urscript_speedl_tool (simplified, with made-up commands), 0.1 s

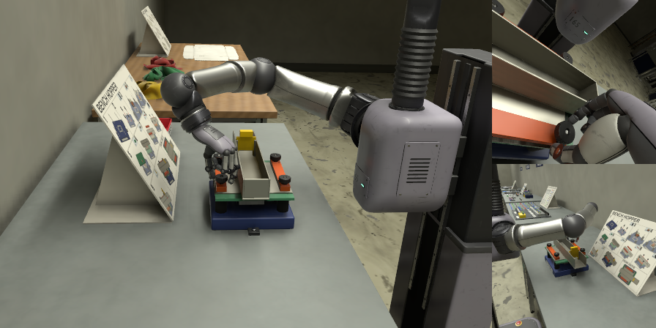R -37 410 923, 0 100 0, 90 -1 -43, 20, tips 13 17 104, 12 62 105, 6 37 62, -8 34 55. Base. Camera 522, 1 38 92, 100 -4 0

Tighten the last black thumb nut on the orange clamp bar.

speedl(in_tool([0.000, 0.000, 0.000, 0.00, 0.00, 0.00]), a=5)
rq_move(192)
set_thumb([0.000, 0.000, 0.000])
set_index([0.000, 0.000, 0.000])
set_middle([0.000, 0.000, 0.000])
set_ring([0.000, 0.000, 0.000])
set_base([0.000, 0.000, 0.00])
